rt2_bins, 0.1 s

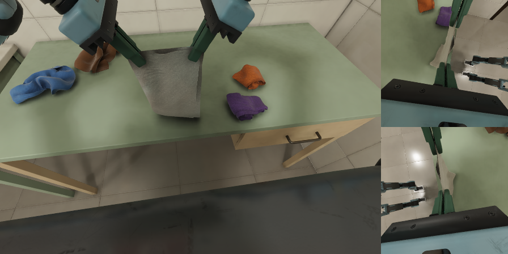R 485 -59 1087, 8 46 -88, 100 1 10, 3. L 487 55 1085, 7 -48 -88, -100 0 -8, 3. Base. Head -8 58. Camera 188 -9 1280, 52 -7 -85, -14 -99 0

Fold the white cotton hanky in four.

0 123 128 133 128 131 128 242 123 127 133 128 131 128 242 128 128 128 128 128
